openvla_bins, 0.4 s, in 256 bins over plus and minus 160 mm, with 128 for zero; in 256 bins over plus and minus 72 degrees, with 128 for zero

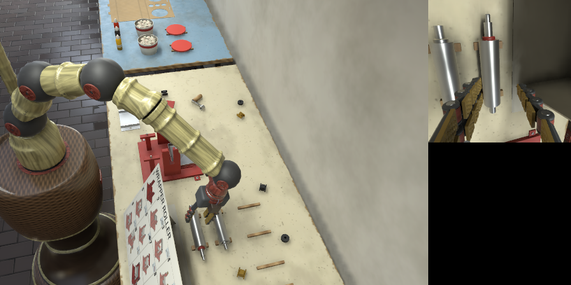R -54 254 1205, -32 59 74, -92 -1 -39, 56. Base. Camera 1176, 4 -67 -74

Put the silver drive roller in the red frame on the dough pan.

127 135 136 128 127 128 108 128 128 128
